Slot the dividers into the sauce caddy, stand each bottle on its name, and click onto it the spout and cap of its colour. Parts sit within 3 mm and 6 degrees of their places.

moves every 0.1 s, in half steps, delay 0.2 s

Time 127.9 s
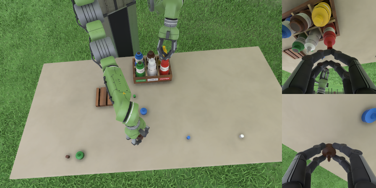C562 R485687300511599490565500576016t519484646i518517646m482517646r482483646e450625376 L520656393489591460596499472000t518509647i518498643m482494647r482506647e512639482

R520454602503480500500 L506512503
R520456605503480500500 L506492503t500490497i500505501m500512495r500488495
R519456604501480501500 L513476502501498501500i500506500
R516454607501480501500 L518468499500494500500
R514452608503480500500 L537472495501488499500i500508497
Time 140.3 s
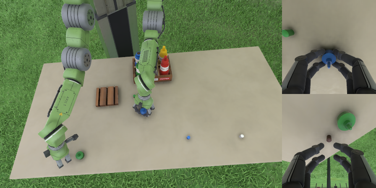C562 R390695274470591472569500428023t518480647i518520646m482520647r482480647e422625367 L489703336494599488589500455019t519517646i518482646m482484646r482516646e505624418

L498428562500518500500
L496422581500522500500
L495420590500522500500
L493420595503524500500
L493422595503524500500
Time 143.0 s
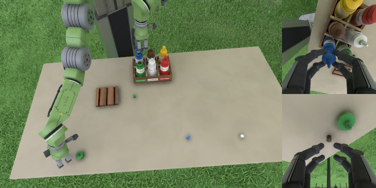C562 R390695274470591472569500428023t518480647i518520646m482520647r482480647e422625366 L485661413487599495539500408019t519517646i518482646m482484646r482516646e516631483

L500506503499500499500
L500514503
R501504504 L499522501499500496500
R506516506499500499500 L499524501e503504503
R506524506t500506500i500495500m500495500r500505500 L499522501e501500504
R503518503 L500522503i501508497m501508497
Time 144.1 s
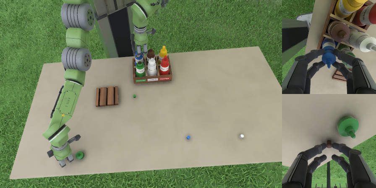C562 R391700274471591472569500428012t518487647i518515647m482514647r482486647e422625366 L485669412489599494539499408020t519517646i518481646m482483646r482516647e517634484

R500502503t500499499i500500499m500495500r500505500 L500498503t500503500i500497500m500497500r500503500
Rm500495500r500506500 L501490501t500504500i500497500m500496500r500504500
R500500503t500501500i500498499m500498499r500502499 L503480503t500502500m500497500
Rt500505498i500492498m500494497r500506497 L500474503t500496500i500504500m500503500r500497500
Rt500508497i500488496m500490495r500510495 L493472501t500496500i500504500
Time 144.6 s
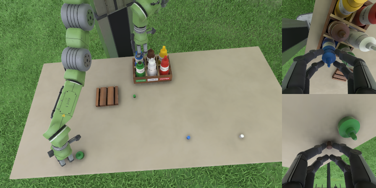C562 R391701274471592472569500428013t518487647i518516647m482507647r482493647e422625366 L485668412489599494540499408028t519522646i518478646m482479646r482520647e517634484

R501484504 L486478497t500496500
R500462508500496500500e501504504 L478488494e493486481
R507448519500490500500i500491497e505520531 L478496494t500495499i500506498m500506498r500493498
R519446532499486501500e510530548 L487502498t499500500i500500501m500501500r500499500
R541452544500484500500e518532557 L499510501t500497499i500505499m500505499r500494498e499506499
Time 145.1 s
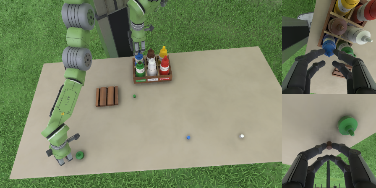C562 R391696275472592472570500429009t518488646i518514646m482506646r482494646e422626368 L481663411489599494540499408020t519518646i518482646m482483646r482517647e516631481

R564452550500480500500 L503516503t500501501i500499501m500498501r500503501
R583460553500478500500 L503524503
R599468549500478500500 L501534501
R606474545500476500500 L501538501i500499502
R609482545503474500500 L503538503
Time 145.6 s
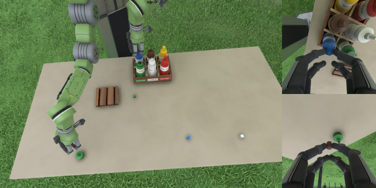C562 R405685286476591466581499442009t518488646i518514646m482506646r482494646e427634382 L480665411489599494540498408015t519515646i518484645m482485646r482516646e515631480

R609486548503476500500 L504524504t500507502i500496504m500496500r500504500
R609488551501476499500 L504502504t500508502i500495504
R607488555500476500500 L503478503t500508502i500493505r500503500
R606486559500478500500 L503454500t500503501i500492504
R604484564500478500500 L510444505499496501500t500499500i500498500
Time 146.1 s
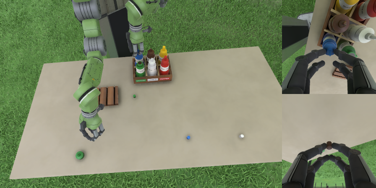C562 R433680299484591462592500460009t518488646i518514646m482506646r482494646e434638396 L480665411491599495540499408023t519521647i518482646m482481646r482519647e515631480

R602482566501478499500 L527452508499488501500t500497499i500501498
R600482568501478499500 L549466506500478500500i500502498
R602478566501478499500 L574476499500472500500i500502499
R597478568501476499500e504502516 L594484491500468500500e497476523
R593474572500476500500 L607490484500466500500
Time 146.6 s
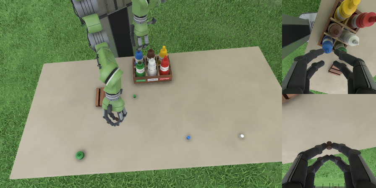C562 R459676315491591460598500478009t518488646i518514646m482506646r482494646e437640408 L488654411490599493549499413025t519520646i518479647m482480646r482520647e515625481

R583470581500476500500 L611494480500464500500
R570464591501476499500 L612496479500464497500
R557458598501474499500 L612498476500466497500
R547456602501474499500 L612500476500466497500
R541454604501476499500 L612504473499466499500
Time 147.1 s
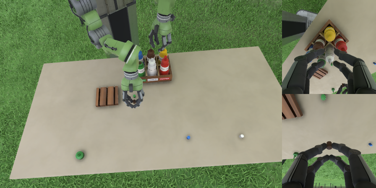C562 R480668335500591459600500499009t518488646i518514646m482506646r482494646e436640415 L515652406492599491573500432024t519520646i518480647m482480646r482520647e513621483

R540454606501476499500 L612510473500464497500
R541458604500476500500e487494512 L612512473500464497500e523500451
R543462606501476501500e493504504 L612512473500466497500e530496450
R544468607503476500500 L612512473499466499500e537500449
R544472610503476500500 L612512476499466499500
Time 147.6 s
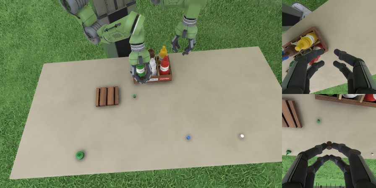C562 R492656361509591459598500521009t518488646i518514646m482506646r482494646e430638423 L544654400495599489590500457024t519520646i518480647m482480646r482520647e516621472

R542478611501476499500 L609506487499466499500
R539484614500476500500 L603500501500466497500
R534492614501476501500 L600490518500466497500
R525500614503476500500 L597482532500464497500
R514506602503478500500 L587480539499466499500
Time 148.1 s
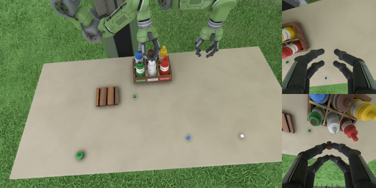C562 R503650390517591461591500541009t518488646i518514646m482506646r482494646e428636423 L572656397498599488599501486024t519520646i518480647m482480646r482520647e527621460

R504512582500482500500 L568484534499472499500
R497514555500486500500 L543488522501482499500
R497510525 L518492510501492499500
R497502506503498500500 L503496503
hold
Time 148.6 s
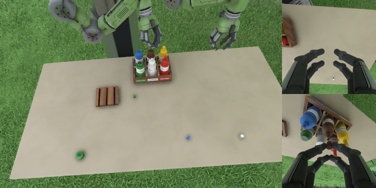C562 R505653410522591465584501555009t518488646i518514646m482506646r482494646e427636421 L590652404500599488600501509024t519520646i518480647m482480646r482520647e535618458

hold
Rt500506498i500490496
hold
L496498498
hold
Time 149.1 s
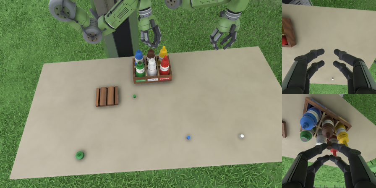C562 R505653410522591466584500555009t518488646i518514646m482506646r482494646e426636421 L591652404501599488600500510024t519520646i518480647m482480646r482520647e535618458

hold
hold
R494508503
R491516503
R493520501
R494520500
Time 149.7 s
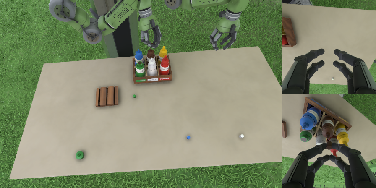C562 R505653410522591466584500555009t518488646i518514646m482506646r482494646e426636421 L590652404501599488600500509024t519520646i518480647m482480646r482520647e535618458

R496522501
R499520501t500505498i500493497m500494497r500506497
R499514501t500502499i500497499m500498499r500502499
Rt500499500i500501500m500501500r500499500
Ri500501500m500501500r500499500
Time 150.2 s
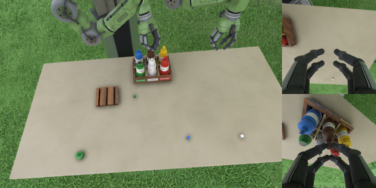C562 R504659410522591466584500555009t518488646i518514646m482506646r482494646e424639421 L590652404501599488600500510024t519520646i518480647m482480646r482520647e535618458

Rt500498500i500502500m500502500r500498500
R499498501t500497500i500502500m500502500r500498500
R499496501t500494500i500506500m500507500r500493500
R499490501m500510500r500490500
R497484503t500503500i500498500m500498500r500502500
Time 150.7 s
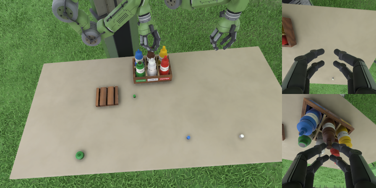C562 R504660410522591466584500555014t518485647i518516646m482508646r482492646e424640421 L590652404501599488600500510024t519520646i518480647m482480646r482520647e535618458

R497476503m500496501r500504501
R497474503i500496500m500496500r500504500
R499480501t500505500i500496500m500495500r500505500
R499490501t500505500i500496500m500495500r500505500
R499494501t500505500
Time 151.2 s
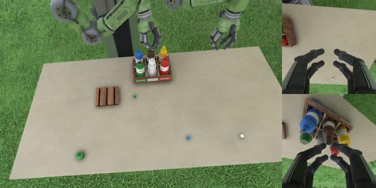C562 R504655410522591466584500555014t518486647i518516646m482510647r482490647e425637421 L590652404501599488600500510024t519520646i518480647m482480646r482520647e535618458

R499496501t500505500i500496500m500496500r500504500
R499500501t500505500i500496500
R499504501t500504500i500496500
R499506501i500496500
R499508501i500496500
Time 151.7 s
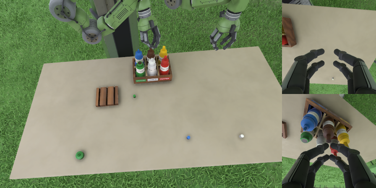C562 R504654410522591466584500555002t518494647i518511646m482507647r482493648e425637421 L590652404501599488600500509024t519520646i518480647m482480646r482520647e535618458

R497514500i500495500
R497520500t500502499i500498499m500496498r500504498
R497528503t500506498i500493497m500491496r500509496
R499532501t501508497i500490495m500488495r500512495
R497532503t501508497i500489495m500488494r500513494
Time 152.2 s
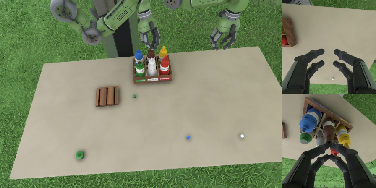C562 R504656410522591466584500555000t518494647i518509647m482507648r482494648e425638421 L590652404501599488600500509024t519520646i518480647m482480646r482520647e535618458

R499526501
R500508500
R499486499
R502470490499502501500
R505460479499504499500t501507497m500489495r500512495
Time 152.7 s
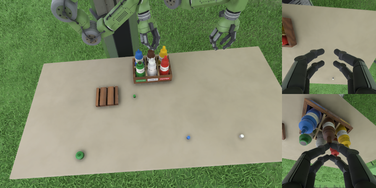C562 R504657410523591466584500555000t517496646i518511646m482506647r482495647e425639421 L590652404501599488600500509024t519520646i518480647m482480646r482520647e535618458

R500468459500506500500t500499499i500496498m500496497r500504497
R496482438503506500500t500488500i500507500m500509499r500491499
R490496413504508502500t500480501i500515501m500517500r500482500 L497498500
R483504395503508503500t500482501i500516501m500517501r500482500
R475510386503508503500m500513501
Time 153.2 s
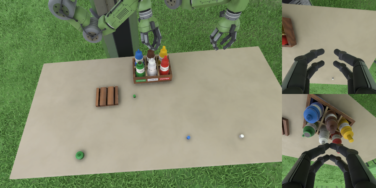C562 R505650402520592466585500552000t518494646i518509646m482507646r482494646e428635422 L590652404501599488600500510024t519520646i518480647m482480646r482520647e535618458

R469514389503508503500m500506500
R465520390501510501500
R465524390501510501500
R465530390501510501500
R465534390503510503500
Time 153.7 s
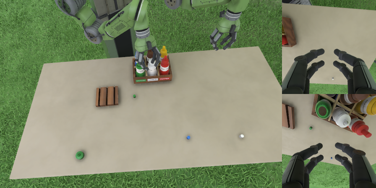C562 R498653374516594469589500546032t518476647i518524647m482524647r482476646e431638422 L590652404501599488600500509024t519520646i518480647m482480646r482520647e535618458

R465538393503510503500
R463538394504508502500
R459536396503508500500
R450532398501510501500
R437528405503510503500
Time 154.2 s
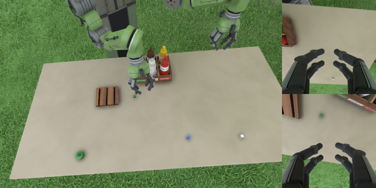C562 R490663346512595472592500538033t518476647i518524647m482524647r482476646e438640415 L590652404501599488600500510024t519520646i518480647m482480646r482520647e535618458

R426524413503510503500
R414520421504510502500
R407516428504510502500
R406514430504510502500
R404514431503510503500
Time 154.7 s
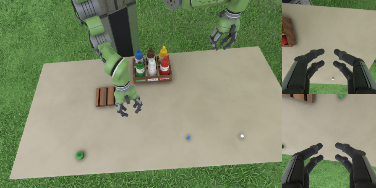C562 R473670322509596475595499530033t518476647i518524647m482524647r482476646e439640403 L590652404501599488600500510024t519520646i518480647m482480646r482520647e535618458

R403512432503510503500
R403510435503510503500
R401510439504510502500
R398512442504512502500
R397516444504512502500
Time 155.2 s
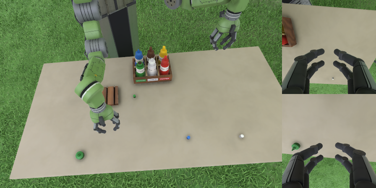C562 R448674304506597478598499522033t518476647i518524647m482524647r482476646e435637390 L590652404501599488600500510024t519520646i518480647m482480646r482520647e535618458

R398524445504510502500
R402532447504510502500
R408538447503510503500
R423542454503508503500
R440542463503508503500
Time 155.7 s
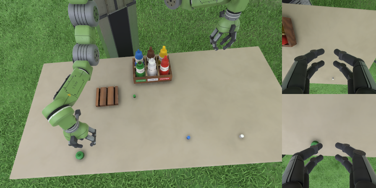C562 R422679289503598483599499513033t518476647i518524647m482524647r482476646e427631375 L590652404501599488600500510024t519520646i518480647m482480646r482520647e535618458

R465544472501508501500
R484544480501506501500
R497528491
R501510499
hold
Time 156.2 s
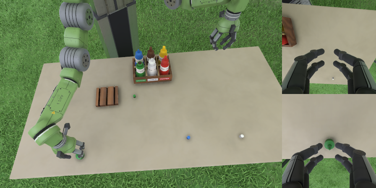C562 R408691279502599486600499506033t518476647i518524647m482524647r482476646e421623364 L590652403501599488600500510024t519520646i518480647m482480646r482520647e535618458

hold
hold
hold
R503496503
hold
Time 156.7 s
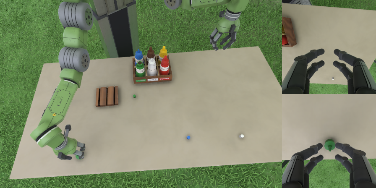C562 R408693279501599486600500506033t518476647i518524647m482524647r482476646e421622363 L590652404501599488600500510024t519520646i518480647m482480646r482520647e535618458

hold
hold
R503512500e502512496
R504528499
R504536499
R501530499t500504500i500497500m500497500r500502500
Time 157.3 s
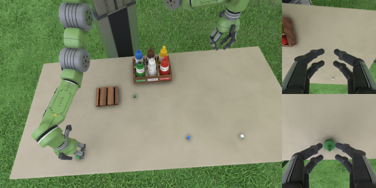C562 R409695279501599486600500506033t518476647i518524647m482524647r482476646e421623363 L590652404501599488600500510024t519520646i518480647m482480646r482520647e535618458

R501526504t500506500i500495500m500495500r500505500
R501514504i500495500m500495500
R500506503t500506500i500495500m500495500r500505500
R500506503t500506500i500495500m500495500r500505500
Rt500503500i500495500m500498500r500505500
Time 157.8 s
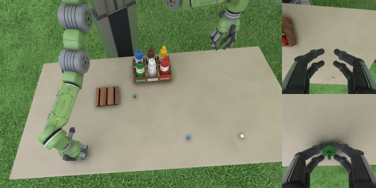C562 R409701278501599486600500506023t518481647i518520647m482520647r482480646e421623362 L590652403501599488600500509024t519520646i518480647m482480646r482520647e535619458

R500502503i500499500r500501500
R500504503t500505498i500494498m500494498r500505498
Rt500509496i500489495m500488495r500510496
R500504503i500489496m500489496
Rt500507497
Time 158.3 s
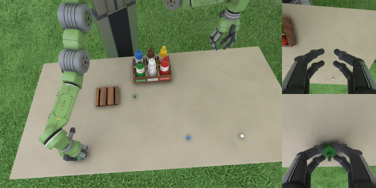C562 R409702278501599486600500506017t518484647i518518647m482519647r482483646e421623361 L590652404501599488600500510024t519520646i518480647m482480646r482520647e535619458

Ri500491497r500508497
R501498504
R501486504
R500472503
R500462500
R500466503
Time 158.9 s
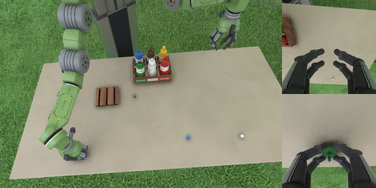C562 R409702279501599486600500506015t519486646i518516646m482518646r482483646e421623362 L590652403501599488600500510024t519520646i518480647m482480646r482520647e535619458

R500478503
hold
hold
hold
B500501498
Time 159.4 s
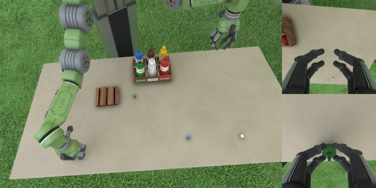C562 R409696278501599486600500506015t519486646i518516646m482518646r482483646e421624363 L590652404501599488600500510024t519520646i518480647m482480646r482520647e535619458

B500504492
R501496504 B500510482
B501515472
B501520463
B501525454
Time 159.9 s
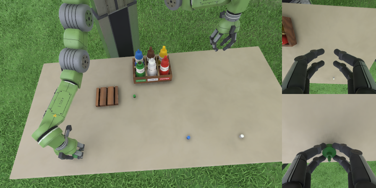C562 R406696280501599486600500504015t519486646i518516646m482518646r482483646e420624365 L590652401501599488600500507024t519520646i518480647m482480646r482520647e537619457

B502529445
B503533438
B503536432
B503539426
B504541422
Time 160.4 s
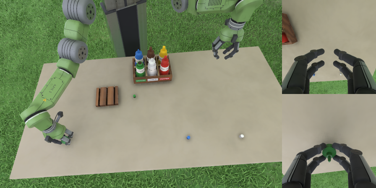C562 R387695299498599486599500486015t519486646i518516646m482518646r482483646e415624379 L589652387499599488599500490024t519520646i518480647m482480646r482520647e546619450

B504543418
B504545415
B504546414
B504546415
B504545415
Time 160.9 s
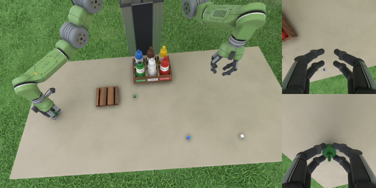C562 R362696336494599487591500459015t519486646i518516646m482518646r482483646e412624405 L581652363495599489593500462024t519520646i518480647m482480646r482520647e558619436

B504543417
B504542420
B504540425
B503537431
B503533437
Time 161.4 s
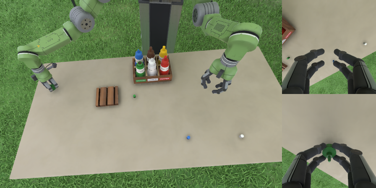C562 R349695380491599489575500434015t519486646i518516646m482518646r482483646e417624431 L566652341492599491577500437024t519520646i518480647m482480646r482520647e565619418

B502530444
B502526452
B501521461
B501516470
B500511479
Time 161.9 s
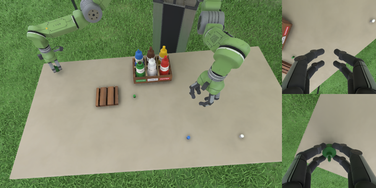C562 R348696414489599492559500419015t519486646i518516646m482518646r482483646e426624449 L552652329491599493562500421024t519520646i518480647m482480646r482520647e568619404

B500505489
hold
hold
hold
hold
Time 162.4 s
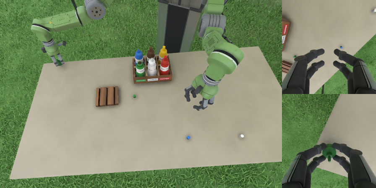C562 R350695424488599492553500416015t519486646i518516646m482518646r482483646e429624454 L547652326490599494556500417024t519520646i518480647m482480646r482520647e567619400

hold
R507494499 L504502499
R527482491500494500500 L502518487499498501500
R550470480500488500500i501491497m501490497r501508497 L499538473499496501500
R576462469500484500500t499506498i501491497m501490497r501508497 L500560459497494503500
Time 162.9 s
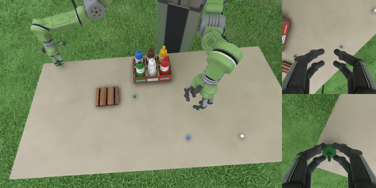C562 R349695424488599493554500416015t519486646i518516646m482518646r482483646e429624454 L546652326490599494556500417024t519520646i518480647m482480646r482520647e567619400

R593458459500480500500i501491497m501490497r501508497 L500574448497492506500
R604458453500476500500i501491497m501490497r501508497 L500582442497490506500
R607460453500474500500i501491497m501490497r501508497 L499582441496490504500
R609462455501474499500i501492497m501490497r501508497 L497582442493490504500
R609464455500472497500i501492498m501490497r501508498 L494582442493492504500
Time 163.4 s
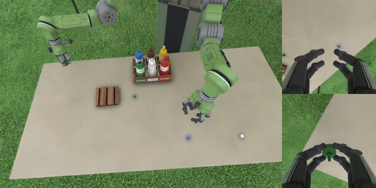C562 R368687415489599491566500424015t518485646i518516646m482518646r482483646e445634454 L545668315488599492561501421024t519520646i518480647m482480646r482520647e567626393

R607468456500472497500i501491498m501490497r501508498 L496582443494492506500
R609470458500474497500i501491498m501490497r501508498 L496576446494492506500
R611470460500474497500i501491497m501490497r501509497 L498562458494492503500
R614470463499474499500i501491497m501490497r501509497 L498546469496494501500
R613470465499474499500i501492497m501490497r501509497 L499524484496496501500
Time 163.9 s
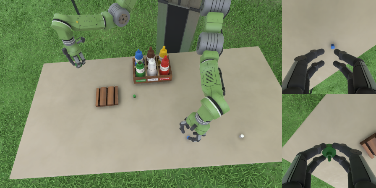C562 R395678404491599489581501441015t518485646i518516647m482518646r482483646e460638455 L544689300485598488567501426024t519520646i518480647m482480646r482520647e566630383

R611472463501476499500i501492497m501490497r501509497
R611472463501476499500i501492497m501490497r501509497
R613474465500474497500i501492497m501490497r501509497
R614472472500474497500i501492497m501490497r501509497
R615470479499476499500i501492497m501490497r501509497e534482515 Le499502499
